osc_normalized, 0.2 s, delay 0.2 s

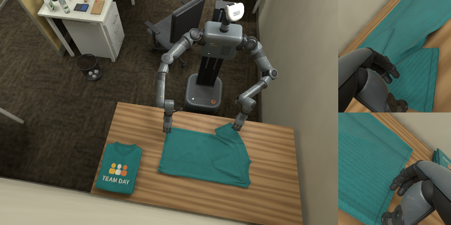R 753 -299 73, 0 1 -100, 100 0 0, 44, tips 17 17 124, 26 77 125, 6 77 125, -15 77 121. L 643 209 81, 0 0 -100, -96 27 0, 43, tips 17 -17 123, 26 -76 124, 6 -77 125, -15 -77 121. Base. Camera 1287 -211 1557, -41 -7 -91, -16 99 0

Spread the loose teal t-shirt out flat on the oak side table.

[0.000, 0.000, 0.000, 0.000, 0.000, 0.000, 0.09, 0.000, 0.000, 0.000, 0.000, 0.000, 0.000, 0.000, 0.000, 0.000, 0.000, 0.000, 0.000, 0.000, -0.005, 0.001, 0.002, -0.003, -0.015, 0.10, 0.000, 0.000, 0.000, 0.000, 0.000, 0.000, 0.000, 0.000, 0.000, 0.000, 0.000, 0.000, 0.000, 0.000, 0.000]
